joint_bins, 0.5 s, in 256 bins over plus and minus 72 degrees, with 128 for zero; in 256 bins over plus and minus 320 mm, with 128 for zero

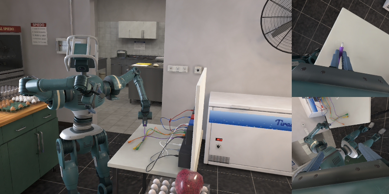R joints -62 141 74 79 -18 94 -172, 418 -114 412, -48 61 -62, 35 -52 -78, 110. L joints 61 122 -111 132 59 -65 161, 66 506 42, -28 22 -94, 64 77 -1, 11. Torso joints 489. Base. Camera 1606 -738 771, -75 61 -24, 63 78 2

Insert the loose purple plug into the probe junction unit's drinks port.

128 128 128 128 128 128 128 255 130 141 178 136 155 105 68 0 128 128 128 128
